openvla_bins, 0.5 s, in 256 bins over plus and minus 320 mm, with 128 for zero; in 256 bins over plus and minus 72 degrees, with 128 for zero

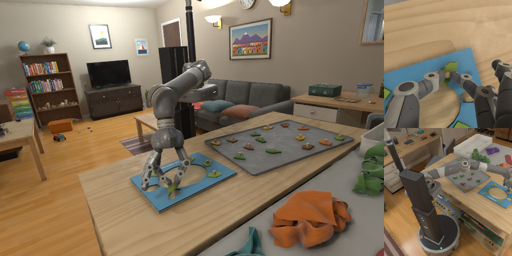R -68 173 758, 12 99 -2, -96 12 -24, 7, tips 0 -17 176, 30 95 176, 0 13 178, -30 94 176. Base. Camera 476, -8 -94 -32

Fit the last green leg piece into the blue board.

128 134 130 127 127 128 0 128 128 128 128 128 128 128 128 128 128 128 128 128 128 128
